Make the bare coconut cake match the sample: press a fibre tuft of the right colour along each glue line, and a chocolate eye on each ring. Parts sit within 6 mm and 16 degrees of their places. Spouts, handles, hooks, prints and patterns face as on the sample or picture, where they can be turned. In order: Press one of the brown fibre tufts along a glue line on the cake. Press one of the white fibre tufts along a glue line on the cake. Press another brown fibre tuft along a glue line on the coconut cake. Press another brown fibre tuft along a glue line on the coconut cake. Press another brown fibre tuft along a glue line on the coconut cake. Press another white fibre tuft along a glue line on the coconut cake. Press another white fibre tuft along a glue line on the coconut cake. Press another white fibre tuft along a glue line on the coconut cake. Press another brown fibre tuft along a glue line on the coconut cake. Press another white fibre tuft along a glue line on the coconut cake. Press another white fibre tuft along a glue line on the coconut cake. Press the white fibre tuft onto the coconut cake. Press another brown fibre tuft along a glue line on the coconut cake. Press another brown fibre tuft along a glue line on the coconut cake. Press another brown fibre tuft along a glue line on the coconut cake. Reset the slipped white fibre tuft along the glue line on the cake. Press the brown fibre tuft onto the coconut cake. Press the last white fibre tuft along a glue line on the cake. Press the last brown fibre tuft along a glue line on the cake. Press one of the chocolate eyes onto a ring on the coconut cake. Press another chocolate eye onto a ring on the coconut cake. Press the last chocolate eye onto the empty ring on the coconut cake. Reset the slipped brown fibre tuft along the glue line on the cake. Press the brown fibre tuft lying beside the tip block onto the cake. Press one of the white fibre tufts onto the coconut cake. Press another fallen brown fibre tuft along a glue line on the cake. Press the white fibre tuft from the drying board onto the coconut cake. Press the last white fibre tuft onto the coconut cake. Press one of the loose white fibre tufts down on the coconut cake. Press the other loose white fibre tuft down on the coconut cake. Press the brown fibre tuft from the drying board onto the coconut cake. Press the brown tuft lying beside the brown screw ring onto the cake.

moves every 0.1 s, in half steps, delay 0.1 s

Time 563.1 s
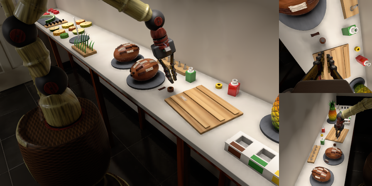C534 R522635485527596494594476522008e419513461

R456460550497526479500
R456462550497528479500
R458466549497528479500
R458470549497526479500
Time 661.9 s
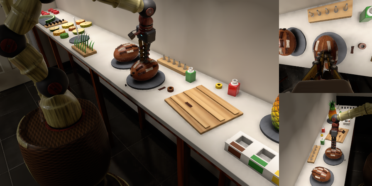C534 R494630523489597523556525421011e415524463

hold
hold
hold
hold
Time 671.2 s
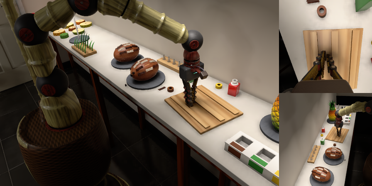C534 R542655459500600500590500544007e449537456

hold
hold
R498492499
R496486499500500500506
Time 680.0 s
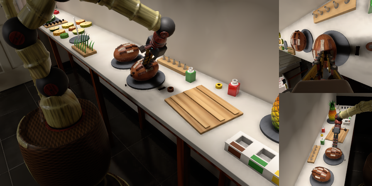C534 R497633516469581551546559434011e430524461

hold
hold
hold
hold
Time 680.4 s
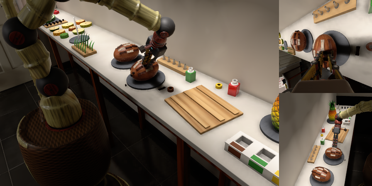C534 R497633516469580551546559434018e430524461

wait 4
R499496498
hold
hold
R502488492
R506482485
R514484477495500497500
R520494472487502493500
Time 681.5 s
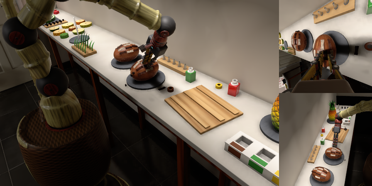C534 R498631514470581551546559434018e430524461

R525510469478502488500
R525524469473502485500
R526534472472502482500
R524540473470502482500
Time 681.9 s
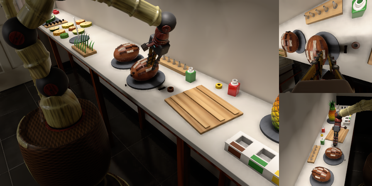C534 R504635507478590537550543425018e429523461

R521542476468502481500
R520544478468502481500
R518546480470502482500
R517546482474502483500
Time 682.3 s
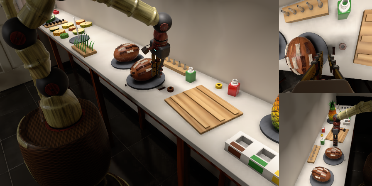C534 R508644503489598517553520418018e429524464

R512540487481500487500
R506532491486500490500
R502518494
R499508498497500497500
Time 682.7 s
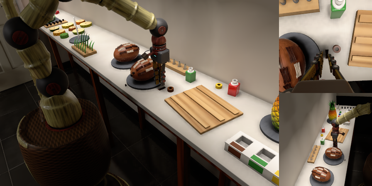C534 R512654500499600501553501416018e431526467

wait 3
R499498498
hold
hold
R500502494500502500500
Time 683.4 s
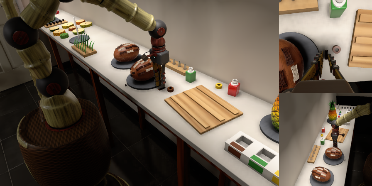C534 R511654500500600500553500416018e431526468

R501508490
R500512492500502500500
R499510496
R499506498
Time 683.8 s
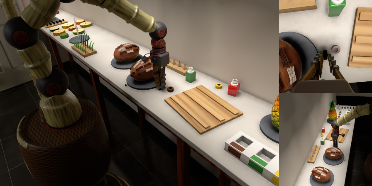C534 R512657499500600500552500415018e432527468

hold
hold
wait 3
R499500498
hold
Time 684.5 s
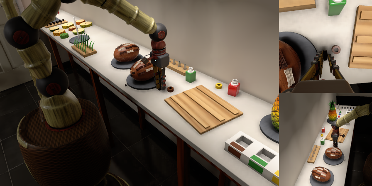C534 R512658499500600500552500415018e432527468

R499500498
hold
R499500498
hold
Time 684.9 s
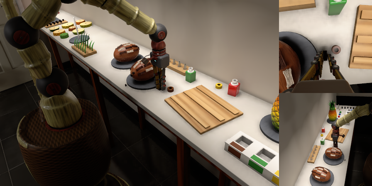C534 R512658499500600500552500415018e432527468

R498500499
hold
R501500498
R501500498
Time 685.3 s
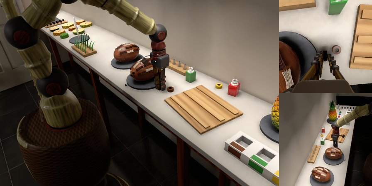C534 R512659499500600500552500415018e432527468

R499500498
R499498498
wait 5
R499496498
R499496498500500500491
hold
hold
hold
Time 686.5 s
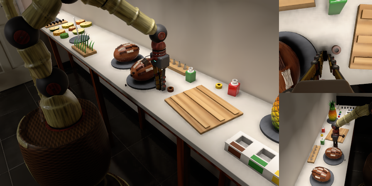C534 R512659499500600500552500415015e433527468

hold
hold
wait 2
R499488498
R499478498500498500500
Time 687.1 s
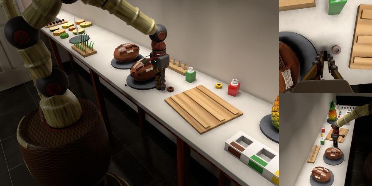C534 R512659499500600500552500415011e432527468

R499470498500490500500
R499466496500482500500
R504462491500476500500
R508460484500470500500
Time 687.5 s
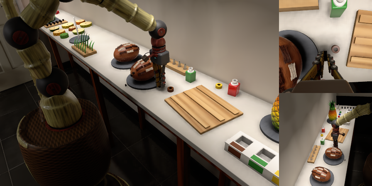C534 R512653498500600500560500420011e430525467

R510466478500466500500
R511472474500464500500
R513478472500464500500
R516480471500464500500
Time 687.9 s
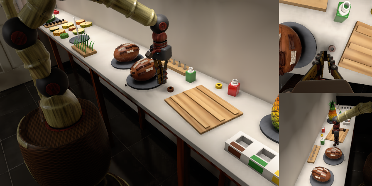C534 R514646494500600500579500438011e429523464

R514486471500464500500
R514490469498464499500
R514494469498464499500
R516494471500464500500
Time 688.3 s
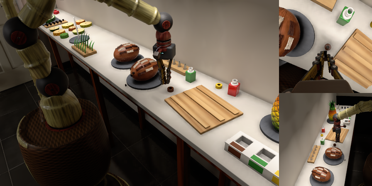C534 R518644488500600500593500462011e430523463

R516496471500464500500
R514496469499464498500
R514498469499466498500
R514500471500466500500
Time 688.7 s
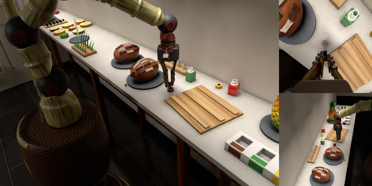C534 R521644482500600500599500485011e431523462

R516502469500464500500
R516504469498464499500
R517504467498464499500
R515508467500464500500
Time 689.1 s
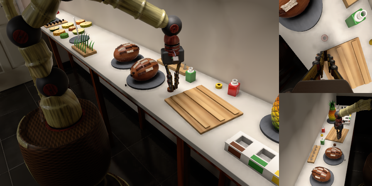C534 R525645475500600500599500516011e435524460

R515512467501468498500
R514514471501472498500
R510514478498478499500
R505512487498484499500
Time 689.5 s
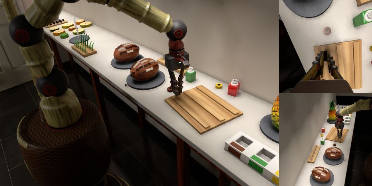C534 R528647469500600501593500536011e438525458

R501508496
R498502499501496498500
hold
R498496499500500500500
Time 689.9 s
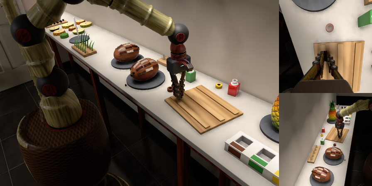C534 R529650467500600500590500544011e440526458

hold
hold
R498498499
hold
